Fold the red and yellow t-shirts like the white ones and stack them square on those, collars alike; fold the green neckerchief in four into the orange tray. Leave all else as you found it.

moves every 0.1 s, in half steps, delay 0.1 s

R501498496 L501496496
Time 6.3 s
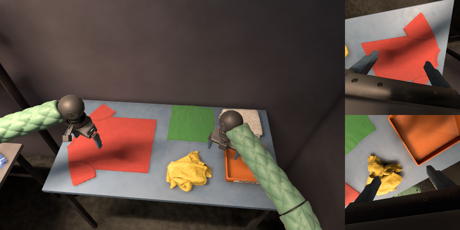C551 R552733390500600500589500454110e599695273 L409715395500600500411500546110e293679348

hold
L500498498
Re493502511 Le508492508
R500498498
Re493494511 Le506484508
Re493494511 Le506482508
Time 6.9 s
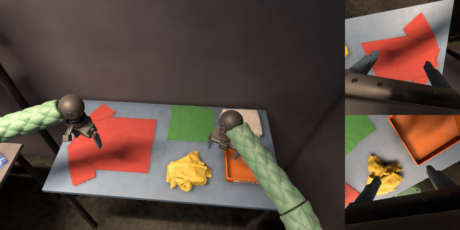C551 R552733390500600500589500454110e599694273 L409715395500600500411500546110e293678348

Re494488509 Le506478508
Re494492509 Le506480508
Re493490511 Le506476508
Re493488511 Le506472508
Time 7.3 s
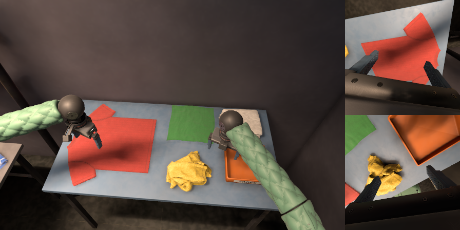C551 R552733390500600500589500454110e600691273 L409715395500600500411500546110e292674348

Re494486509 Le506472508
Re494488509 L501498496e506476510
Re493486511 Le508472510
Re493484511 Le508468510
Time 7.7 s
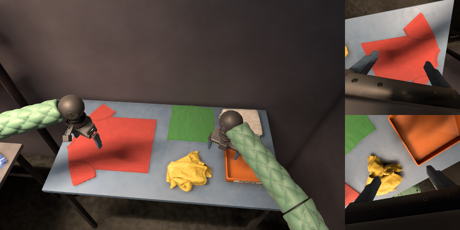C551 R552733390500600500589500454110e600687273 L409715395500600500411500546110e291669348

Re493484511 Le508466510
Re491482510 Le508466510
Re491482510 Le510466511
Re491482510 Le510464511
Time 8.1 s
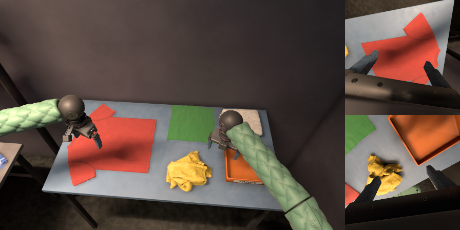C551 R552733390500600500589500454110e600682273 L409716395500600500411500546110e291662348

Re491482510 Le510464511
Re491484510 Le510468511
Re491486512 L500496498e510470511
Re491488512 Le511474513
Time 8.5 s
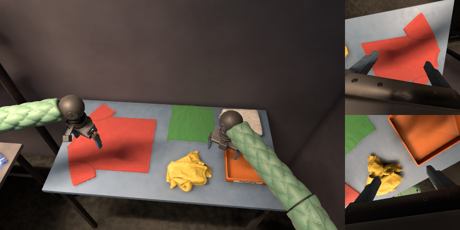C551 R552733390500600500589500454110e600676272 L409716395500600500411500546110e291654348

Re489490512 Le512476511
Re491492512 Le512478511
Re491496512 L501494496e512482511
R500494498e489496512 Le512486511
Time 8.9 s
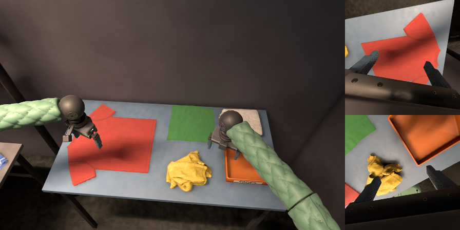C551 R552733390500600500589500454110e600673272 L409716395500600500411500546110e291649349

Re488500514
hold
hold
hold
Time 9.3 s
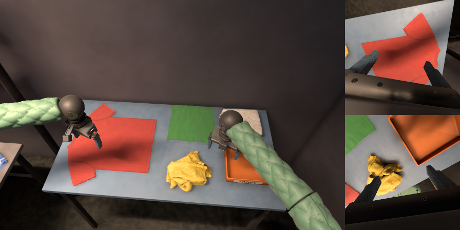C551 R552733390500600500589500454110e600671272 L409715395500600500411500546110e291647349

L500494498
hold
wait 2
B502499503
R501496496 B506498508
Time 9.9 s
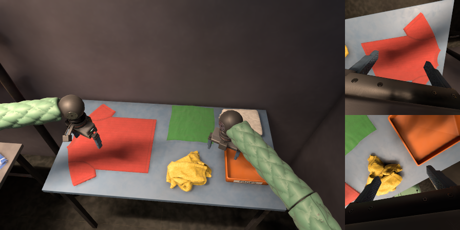C551 R552733390500600500589500454110e600672272 L409715395500600500411500546110e291647349

B511497513
B515497518
B519496524
B523494529
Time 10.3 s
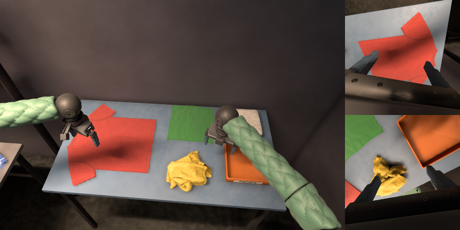C551 R548733398500600500591500457110e600672282 L405715397500600500410500543110e289647347

B526493532
B528493535
B530493537
B531493539
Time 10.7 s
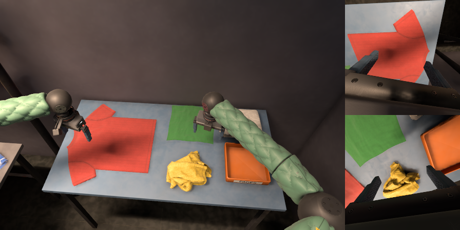C551 R537733417500600500594500466110e599672306 L394715403500600500406500534110e283647342

B531493539
B530493538
B528493536
B527494534
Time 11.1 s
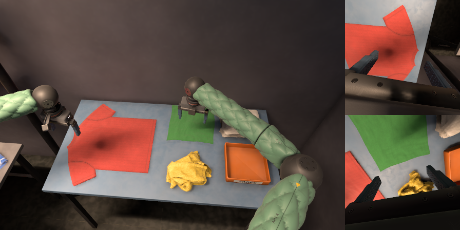C551 R522733437500600500597500476110e595671336 L381715408500600500403500524110e277647335

B524495530
B521495526
B517495521
B513497517
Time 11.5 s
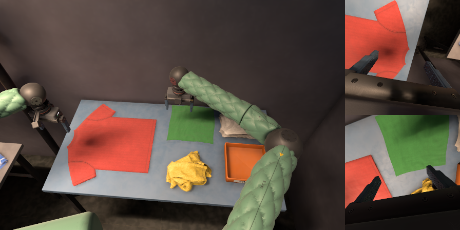C551 R505733455500600500599500487110e589671360 L368715411500600500401500513110e273647328

B508498511
B504499504
hold
hold
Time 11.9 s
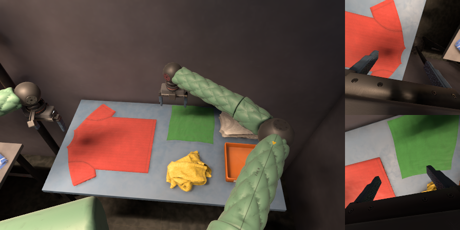C551 R499733460500600500600500490110e587671368 L364715412500600500401500510110e271647326

hold
hold
R496504484500492500496 L506506493500506500496
R487510468500482500490 L512516484500512500490
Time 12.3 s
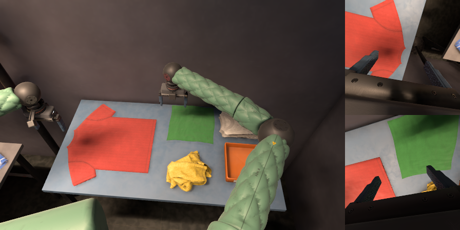C551 R499733460500600500599500490110e586671368 L364715412500600500401500510110e271647326

R480514456500474500500 L518524476500518500500
R476518447500468500494 L521530472500520500493
R473520442500464500500 L523534473500522500500
R473520444500464500494e498512500 L523534473500522500494
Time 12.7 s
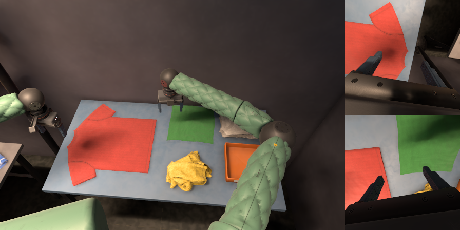C551 R495736452501600500600499508094e589674367 L367721408500600500402500522093e271649327

R473522444500464502500e498512500 L523534473500522500500
R473522444500466502494 L523534473500524500494
R475522444500466500500 L521534472502524500500
R475520444500466500493 L521534472500522500494
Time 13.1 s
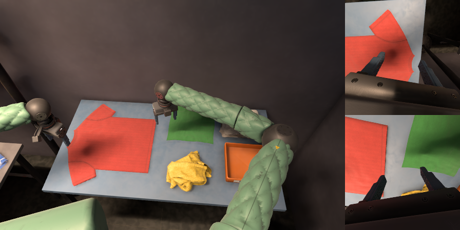C551 R488742440500600500594500534082e590676365 L372729403500600500408500538081e272650328

R475520444500466500500 L523534473500522500500
R475520444500466500494 L523532473500522500494e513502524
R475520444500466500500e493508504 L521532472500522500500
R473520442500464502494 L521534472500524500494
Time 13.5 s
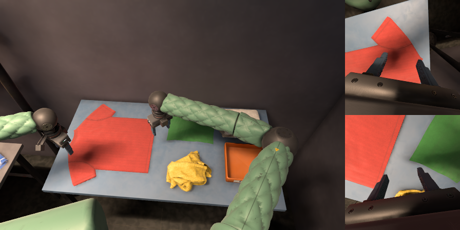C551 R483747429500600501582499557069e591678364 L376737397500600500415500553069e273652330

R473520444500464502500 L521534472500524500500
R475522444498466500494 L523534473500522500493
R475522444498466500500 L523534473500522500500
R473520444500466500494 L521534472500522500494
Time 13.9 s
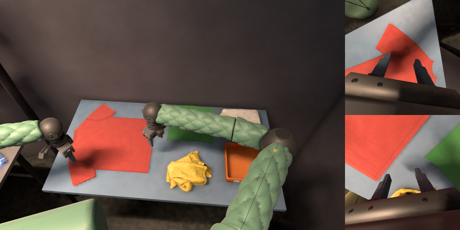C551 R476752417500600500564500577057e591680364 L380745392500600500426500567056e274654333

R475520444500466500500 L521532474500522500500
R475520444500466500494e484510508 L523532473500522500494e516506527
R473522442500464500500e484510508 L523534473500522500500e520506528
R472520446500466500493e481514510 L521532472500522500494e516510527
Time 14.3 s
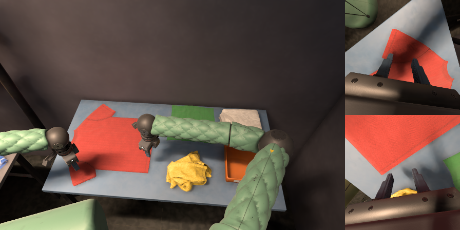C551 R471757405500600500542500591045e589683365 L385753386500600500438500579044e277656337

R473522444500466502500e481514510 L521534472500524500500e516514529
R476520447500468502500e484514508 L521532474500522500500e518512529
R482514456500474500500 L517526480500516500500
R489508470500482500500 L512514486500510500500
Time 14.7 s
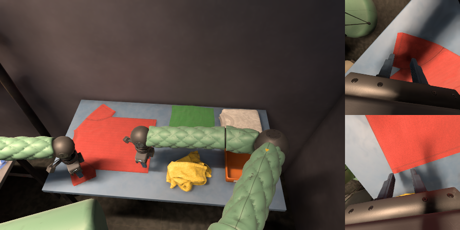C551 R465762393500600500518500598038e586685366 L389761381500600499453500588038e280658342

R493502486 L506504491
R498500493500498500497 L503500495500502500497
R500496498500500500497
R502496499
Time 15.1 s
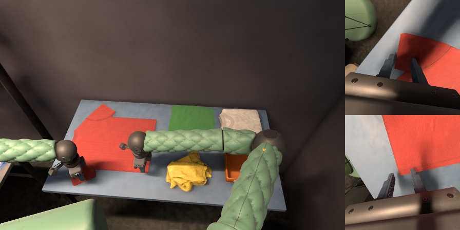C551 R462763390500600500510500600038e584686367 L391763379500600499457500590038e280659343

hold
R502498499
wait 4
L503494497
R501494496
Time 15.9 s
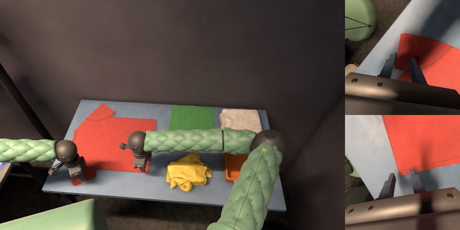C551 R463763390500600500510500600035e585686367 L391763379500600499457500590035e280659343

hold
hold
R502498499
hold
R502502499 L500500498
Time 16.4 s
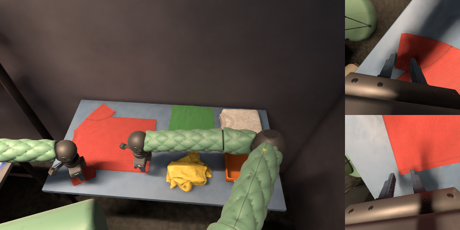C551 R463763390500600500510500600035e585685367 L391763379500600499457500590035e280659343

R500510498 L500508498
R500518498 L502516499
R502522499 L502522499
R504526501 L502526499
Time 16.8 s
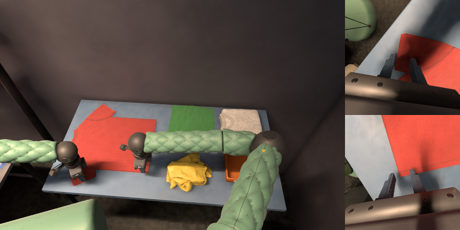C551 R463766390500600500510500600035e584687367 L391766379500600499457500590035e281660344

R502526500 L500528498
R502524499 L500524500
R502516499 L500516498
R502508499 L503508497
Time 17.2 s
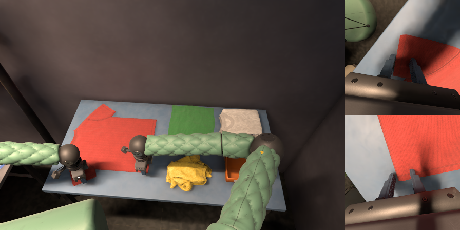C551 R463772390500600500510500600035e584690366 L391772380500600499457500590035e282663345

hold
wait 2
R500502498 L500502498
R500504498 L500504498
hold
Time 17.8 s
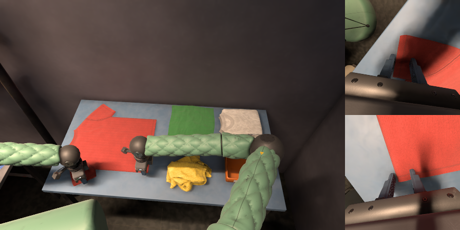C551 R463773390500600500510500600035e584691366 L391773379500600500457500590035e282664346

hold
R502504499500500500495 L502504499500500500491
hold
hold
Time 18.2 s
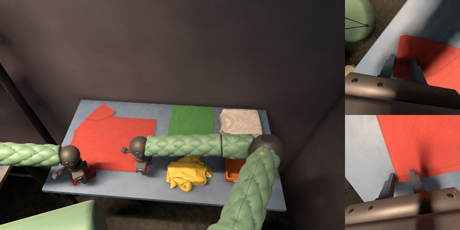C551 R463773390500600501510499600035e584691366 L391773379499600501457499590035e282664346

hold
L501504496498500500503
R501504496 Le508498510
R501504496498500501490 L501504496499500498496
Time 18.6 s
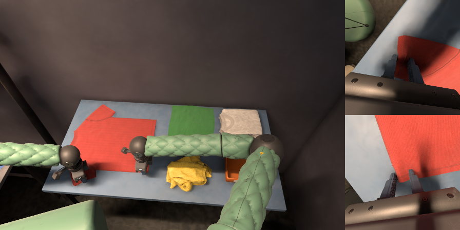C551 R463773390500600501510499600030e584691366 L391773380499600501457499590029e282664346

R501504496498500501490
R501504496498500500504
hold
R503504497500500500492 L503504497498500500492
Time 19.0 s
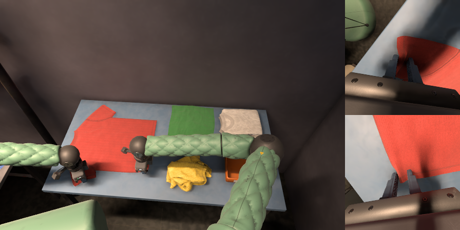C551 R463773390500600501510499600024e584691366 L391773380500600501457499590023e282663346

R503504497500500502490
R503504497498500501490
R501504496498500500500
R501504496498500500504 L501504496500500500503
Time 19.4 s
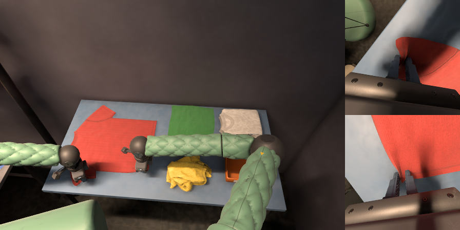C551 R463773390500600500510500600015e584691366 L391773380500600500457500590015e282663346

hold
R501504496500500500496 L501504494498500500495
L501504496498500500491
L500504498498500500491
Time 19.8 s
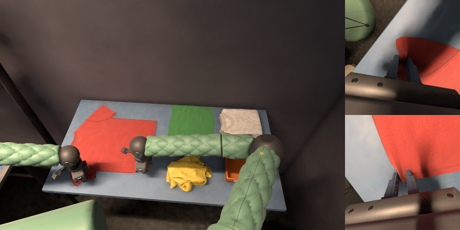C551 R463773390500600501510499600011e584691366 L391773379500600500457500590013e282663346

R503504497
R503504497498500501495 L503504497500500500495
R503504497498500501495 L503504497500500500495
R503504497500500500500 L501504496500500500495
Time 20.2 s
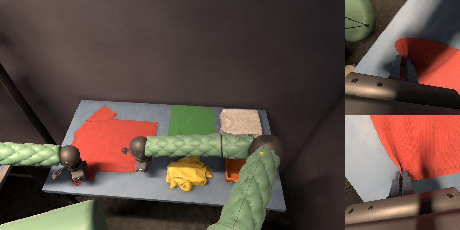C551 R463773390500600500510500600005e584691366 L391773380500600501457500590004e282663346

L501504496
hold
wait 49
R501494496496500501500 L500488498495504503500
R500486498492500500500 L502474499493508504500
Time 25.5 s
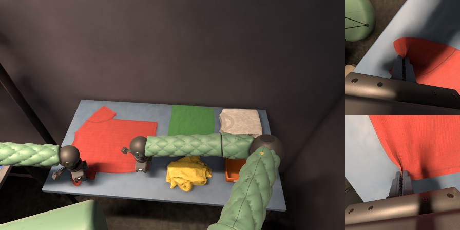C551 R463773390500600501509499600005e584691366 L391773380500600501457499590004e282663346

R502482500492500500500 L504464501493512504500
R502480500491500502500 L503462505493514504500
R502480500491500502500 L502462509493514504500
R503480503489500501500 L503460511490516506500e520476526
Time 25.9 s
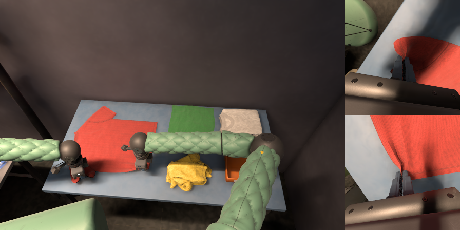C551 R463770390500600496509504599005e584690366 L391768380497600496463503593004e283660347

R503480505487500501500 L503458519490518506500e525470531
R502480509487500501500 L504458526488518505500e527476531
R501482511487500501500e487496509 L505460530488518505500
R503482513487500501500e487496509 L504460534486518505500
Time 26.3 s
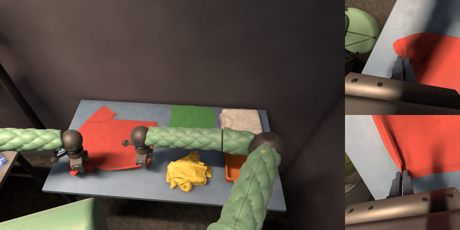C551 R463766392498599486509514599005e584688367 L391758385492599489476509597004e287654351

R504480517487500501500e490494508 L504460540486520505500
R502484515485500501500 L505466545486520505500
R504484517485500502500 L506468551486522505500
R503484519485500502500 L507472555486522505500
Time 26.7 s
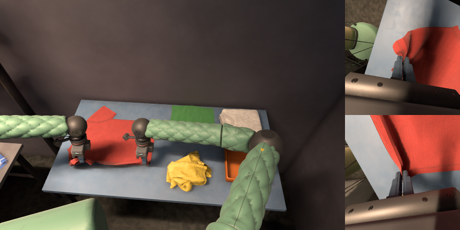C551 R464763395498597478509523597005e582687368 L392752392487597481488517598004e292650357

R503486521485500501500 L508480558484522504500
R503488523485500501500 L507484562483520504500e557494553
R504492524485500502500 L507492562483520502500e555500551
R505496522485500502500 L506496559485520502500e556504549
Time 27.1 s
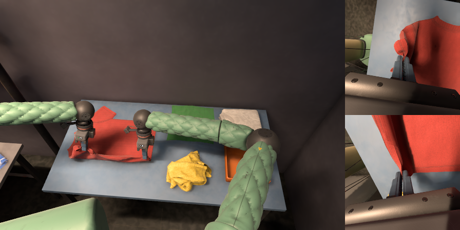C551 R464760401497594465509535593005e580687370 L393746407480594471505530595004e301647366

R503498521485500501500 L506504557485522502500e560510550
R502500519487500501500 L507508555485520502500e560514548
R503502519487500503500 L506516553484520500500e559524545
R504504517487500503500 L506520549484518500500e563528546
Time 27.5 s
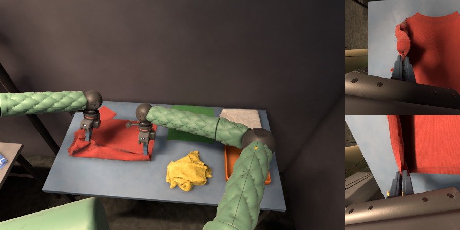C551 R464760406496589455508545589005e577689371 L395748420474589463519542589004e312648375

R504508516485500501500 L506526543484518500500e563530544
R503508513485500501500 L505526536484518500500
R501510511487500501500 L503530530484516500500
R502510509489500501500 L504530526486516499500
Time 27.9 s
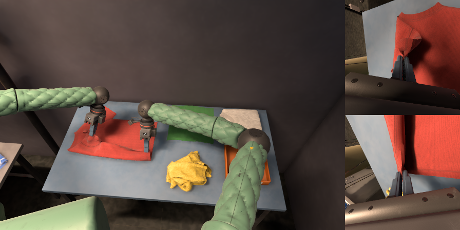C551 R465762410495584447508554584005e573692372 L395752429469585457529552581004e322652383

R502512507489500501500 L503532519486514499500
R503512505489500501500 L502532515488514499500
R501510502490500500500 L502532509488512499500
R500510500492500500500 L501528506488510499500e544532521
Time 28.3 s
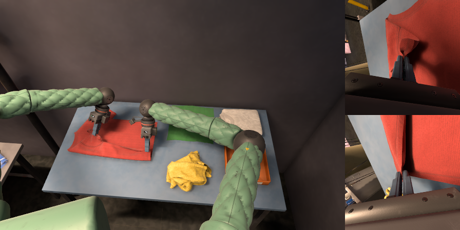C551 R465765412494579439507562578005e570695373 L396761435464579450539561569004e330659387

R502510500494500501500 L501524502490510500500
R502508499494500501500 L502520500492508498500
R501504496496500501500 L502512499494506499500
hold
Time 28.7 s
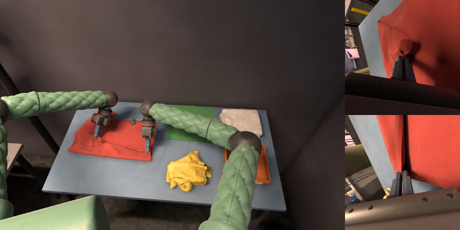C551 R465768413494575434507566575005e567697373 L396767436462575446544566561004e335663390

hold
R502496499
hold
hold
L502482492506496499500
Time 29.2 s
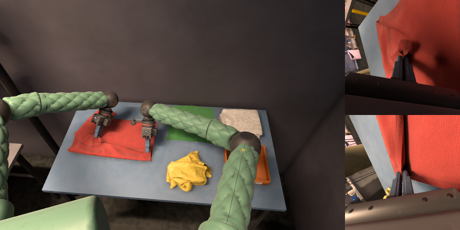C551 R465768413494574434507567574005e567697373 L396768436461575446545567559004e336664390

L501468488511492499500
L498454481515490498500
Re486506505 L498448475519488497500e465470481
L500446473521486497500e462468478
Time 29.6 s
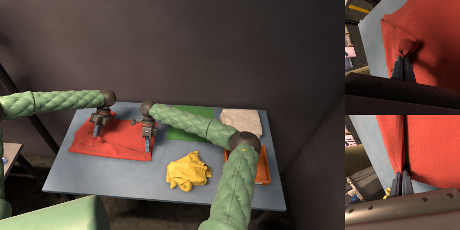C551 R465768413494574434507567574005e567697373 L396762434464579450542562566004e330660387

L501444471522482495500e461470476
L499448469522480495500
L498454467522482495500
L498458465522480495500
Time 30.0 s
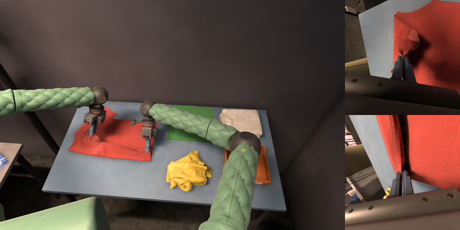C551 R465768413494574434507567574005e567698373 L395751428473587460535548581004e318651380

L499462463522478493500
L499470461520478493500
L497476460520478493500
L498482458518478494500
